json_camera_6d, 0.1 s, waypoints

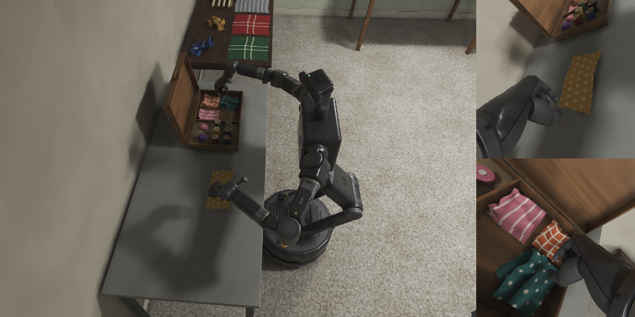R -102 -426 2207, 18 61 77, -98 10 16, 13, tips 15 27 124, 15 67 125, 6 44 74, -10 40 66, -21 39 59. L -89 190 1645, 1 62 78, 61 61 -50, 5, tips 15 -32 124, 16 -61 125, 7 -44 74, -9 -41 66, -21 -39 60. Base. Camera 2336, -2 -62 -78
{"right": {"position": [-0.102, -0.426, 2.207], "rotation": [-0.021, 0.784, -0.620, -0.983, 0.099, 0.158], "gripper": 0.013, "thumb": [0.015, 0.027, 0.124], "index": [0.015, 0.067, 0.125], "middle": [0.006, 0.044, 0.074], "ring": [-0.010, 0.040, 0.066], "little": [-0.021, 0.039, 0.059]}, "left": {"position": [-0.089, 0.190, 1.645], "rotation": [0.789, -0.487, 0.374, 0.614, 0.612, -0.498], "gripper": 0.005, "thumb": [0.015, -0.032, 0.124], "index": [0.016, -0.061, 0.125], "middle": [0.007, -0.044, 0.074], "ring": [-0.009, -0.041, 0.066], "little": [-0.021, -0.039, 0.060]}, "base": [0.000, 0.000, 0.000]}

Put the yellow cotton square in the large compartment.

{"right": {"position": [-0.080, -0.436, 2.192], "rotation": [-0.053, 0.783, -0.619, -0.994, 0.020, 0.110], "gripper": 0.013, "thumb": [0.015, 0.027, 0.124], "index": [0.015, 0.066, 0.126], "middle": [0.006, 0.044, 0.074], "ring": [-0.010, 0.040, 0.066], "little": [-0.021, 0.039, 0.058]}, "left": {"position": [-0.088, 0.191, 1.644], "rotation": [0.789, -0.486, 0.375, 0.614, 0.613, -0.497], "gripper": 0.006, "thumb": [0.015, -0.032, 0.124], "index": [0.016, -0.062, 0.125], "middle": [0.007, -0.044, 0.074], "ring": [-0.009, -0.041, 0.066], "little": [-0.021, -0.039, 0.060]}, "base": [0.000, -0.001, 0.000]}
